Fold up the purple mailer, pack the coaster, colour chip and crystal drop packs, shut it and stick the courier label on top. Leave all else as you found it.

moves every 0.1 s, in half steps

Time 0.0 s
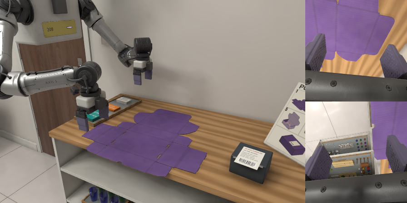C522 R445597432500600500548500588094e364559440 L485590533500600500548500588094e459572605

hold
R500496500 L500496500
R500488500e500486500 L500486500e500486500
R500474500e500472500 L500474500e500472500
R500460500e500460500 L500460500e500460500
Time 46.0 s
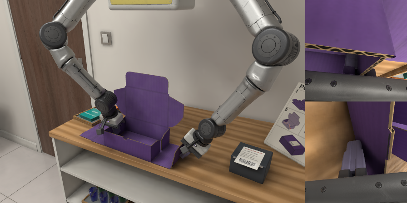C522 R526637442451582529429443542000e584527413 L454637486514596524414500551003e399528486

R487474508500500498500
R483466510499500496510
R478464513497500494506
R476464513495500493514
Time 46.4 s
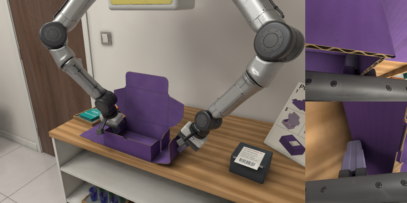C522 R523631444453584527427446542000e584523409 L454637486514596524414500551003e399528486

R476466513495500493500
R476468513495500493527
R472470516494500489500
R468472518492500485540e459492477
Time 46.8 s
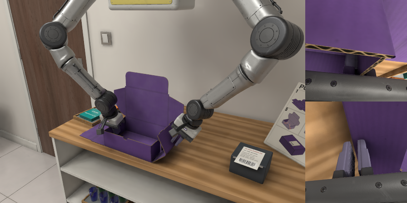C522 R518624446459588524424453544015e579520405 L454637486514596524414500551003e399528486

R464474521489500479500e447496479
R463478523487500476531
R459486524485500476500
R461496523487500478500
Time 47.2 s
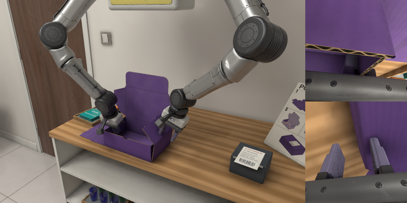C522 R510620451473595515418469548050e567520401 L454637485514596524414500551003e399528486

R463504523490502483500
R464510521492502487500
R470514518
R478516513
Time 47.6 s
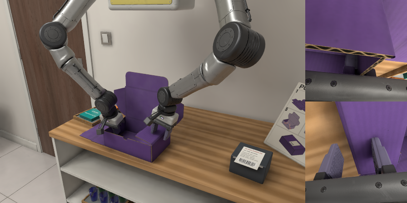C522 R504622455481597511416477550050e554524403 L454637486514596524414500551003e399528486

R491512507
hold
hold
hold
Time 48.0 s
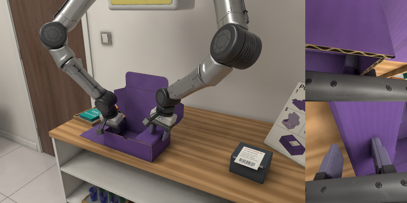C522 R503623456480597511416477550050e552525404 L454637485514596524414500551003e399528486

R493520507492498487500
R485536512486498474500
R485542510486500474500
R500538500489500481500
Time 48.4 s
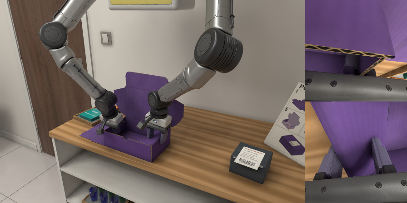C522 R501629457495600504414494550051e542528407 L454637485514596524414500551003e399528486

R509536495490500485500
R519534491490500485500
R526528486492500489500 L502502500
R526522484497500494470
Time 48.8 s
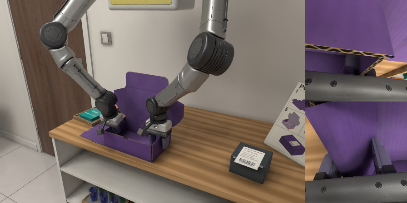C522 R504635455503600498414504550050e538531411 L454637485514596524414500551003e400528486

R515514490500500502500e518506502
R502508500503500508500
hold
R498500502502500502500
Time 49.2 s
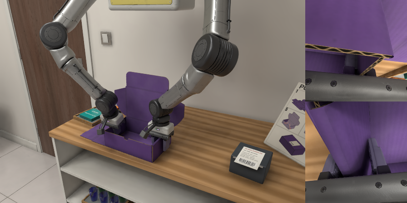C522 R505637455500600500414500551036e541532411 L455637485514596524414500551003e400528486

hold
R500500498500500500468
hold
hold
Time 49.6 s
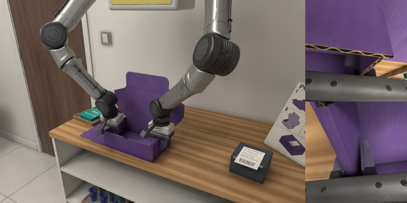C522 R505637454499600500414499551010e541531411 L454637485514596523414500551003e399528486

hold
hold
hold
R494512503
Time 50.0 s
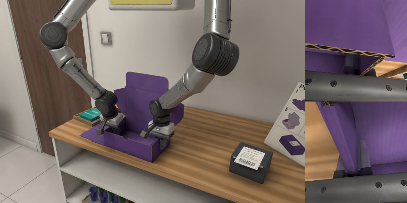C522 R505637454500600500414500551009e541531411 L454637485514596523414500551003e399528486

R495518505
R495524505
R495530505
hold
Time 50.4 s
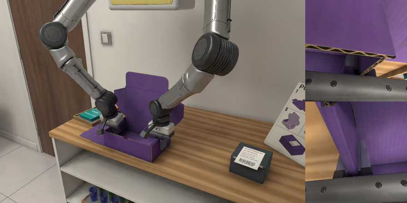C522 R505637454500600500414500551009e541531411 L454637485514596524414500551003e399528486

R494532503
hold
R494530503502500502510 L500502502500500500521
R494530503502500502504
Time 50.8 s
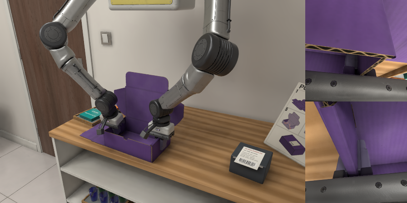C522 R505637454500600500414500551009e540532411 L454637485514596524414500551003e399528486

hold
hold
R497518504
R499514504500500500500
R499516504
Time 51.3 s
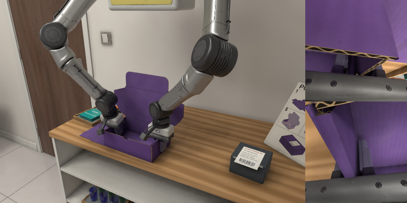C522 R505639454499600500414499551013e540533412 L454638485514596523414500551024e399528486

R499518504
R499522504
R499526504
hold
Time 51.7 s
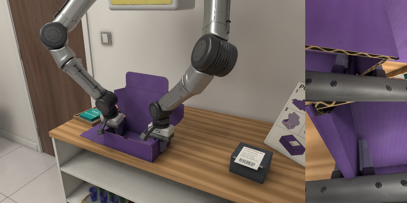C522 R505639454499600500414499551013e540533412 L455638485514596523414500551024e399528486

R499528504
hold
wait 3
R501516504500500498487 L493470495
R501506504 L486438488502500500476
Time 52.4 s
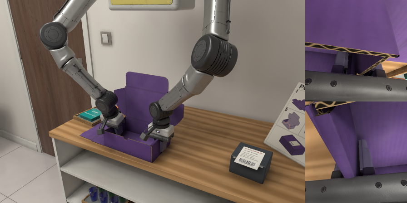C522 R505639454499600500414499551013e540532412 L455636485514596523414500551024e398527485

R500504502 L474406485500500500500e443440494
L466398499498500502500e424446534
R499506504 L442422532493500505500e413466588
R498506502 L420458565489500508500e418476610
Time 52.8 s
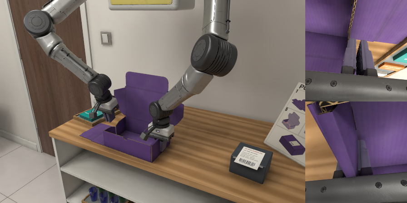C522 R505639454500600500414500551009e540532412 L447617485512597521414500551001e384517492

R496506499 L402494580487500508500e432476608
R491506491 L394516571485500508500e446474596
R488506485 L391536557485500508500e463482582
R487506482 L393554543485500510500e479496567
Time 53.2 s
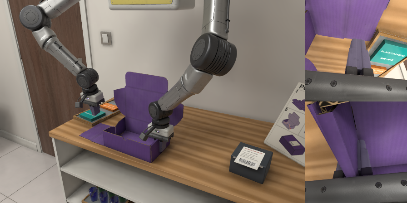C522 R504639453500600500414500551009e539532411 L426619499507599511414500551000e372512512

R490506485 L413580528485500510500e504524548
L441600524487498508500e527550533
L472590514489498506500
L489564506493500505500
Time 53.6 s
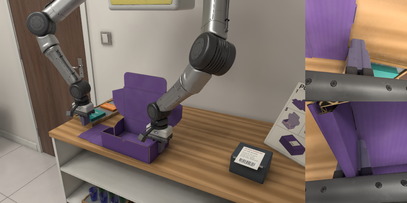C522 R503639452500600500414500551009e539531411 L413637505501600502413500550000e375520520

L498540498
L498526498
L500512498
L500504500
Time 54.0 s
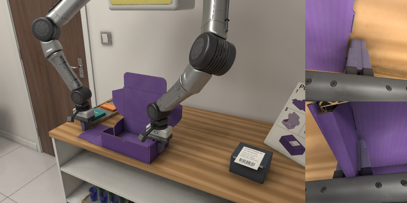C522 R503639452500600500414500551009e539531411 L413643504500600500414500550000e379524519

hold
hold
L506500497
L514500496
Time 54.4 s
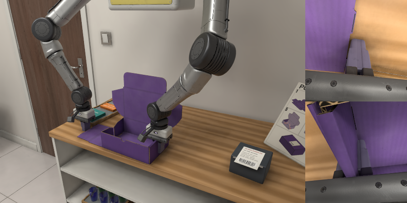C522 R503639451500600500414500551009e539531411 L413643504500600500414500550000e379524519

L514492496
L506482499
L508470497495500493500
L511462494492500485500
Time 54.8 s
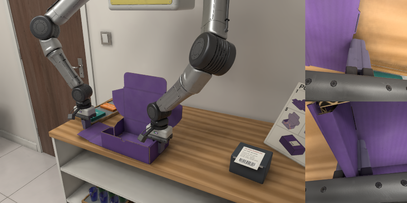C522 R503639451500600500414500551009e539531411 L414639504502600498414503550000e377522520

L517454492487500476500
L522452487482500468500
L534456481479500460500
L543464476476500457500
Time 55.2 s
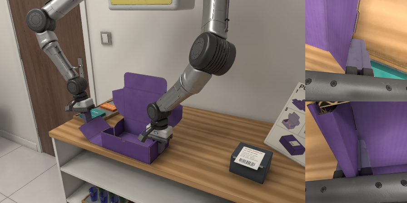C522 R503639451500600500414500551009e539531411 L419630501524596486417528549000e372515526

L554484469476500459500
L556504468479500462500
L551524473482500470500
L532532484487500478500
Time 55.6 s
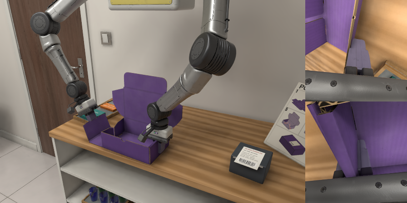C522 R503639451500600500414500551009e539531411 L427630496545585473426552543000e374519530

L526538486492500485500
L521542489497500492500
L508528497497500496500
L504518497
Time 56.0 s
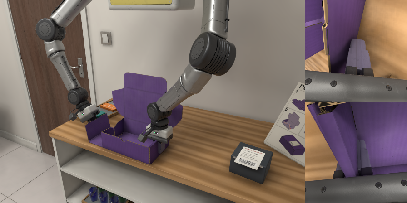C522 R503639451500600500414500551009e539531411 L430637495549582471429557541000e379525530

L506502497
L508486497
L513472494502500502500
L515466492503500504510
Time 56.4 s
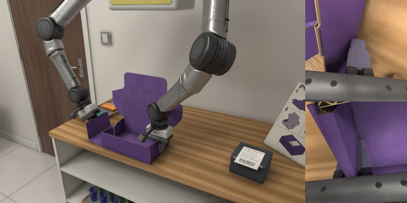C522 R503639451500600500414500551009e539531411 L431634494548583471429556542000e378524530

L520464487503500506506
L524464487505500507514
L524466487505500507500
L524470487505498507528
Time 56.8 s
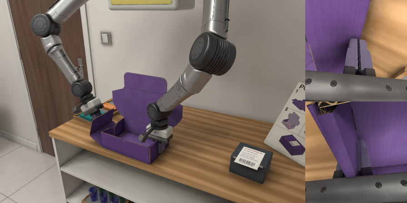C522 R503639451501600500414500551009e539531411 L435627491544586474426551544003e375521528

L526472486508500511500e496494482
L532470482510500515535e501498478
L536474481513500520500
L538478479513500522525
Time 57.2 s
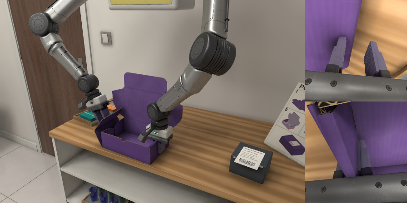C522 R503639451501600500414500551009e539531411 L442621488534592480421539547039e375520524

L541486476513500524500
L541494476513500522500
L541504476510498517500
L536510481508498511500
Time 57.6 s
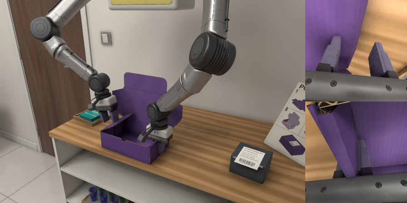C522 R503639451501600500414500551009e539531411 L450621483521597488416524549050e380524513

L530516484
L523518489
L511512494500500500500
hold
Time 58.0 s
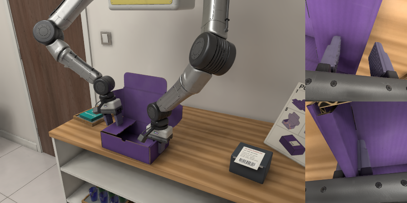C522 R503639451501600500414500551009e539531411 L454623481520597489416523549050e385527509

hold
L506520497508500513500
L511536492516500526500
L511542492516500526500
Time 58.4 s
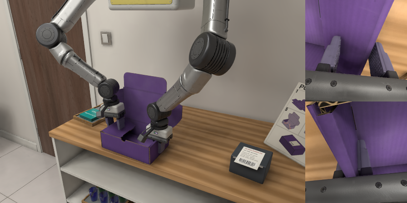C522 R503639451500600500414500551009e539531411 L456628479509599495414510550050e390530504

L500538502511500519500
L487536510510500517500
L480532513510500515500e520516497
L474526516508500511500
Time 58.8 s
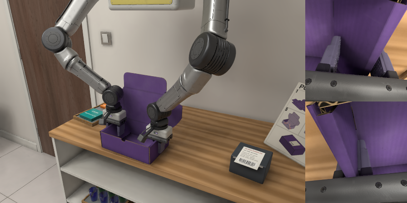C522 R503639451500600501414500551009e539531411 L453635481498600502414497551050e396534500

L474520516503500508470
L487514508498500500500
L500508502495500493500
hold
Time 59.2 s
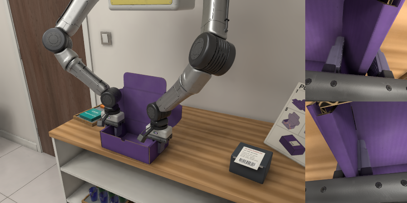C522 R503639452500600501414500551009e539531411 L452637482500600500414500551036e396535502

hold
hold
L492502503500500502490
L492502503502500502490
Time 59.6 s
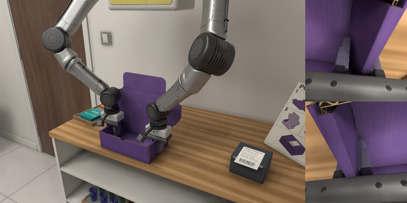C522 R502639452500600501414500551009e538531411 L452637482502600499414502551020e395534502

L496502503503500504490
L496504503503500504490
L498504502503500504492
L500504500503500504494
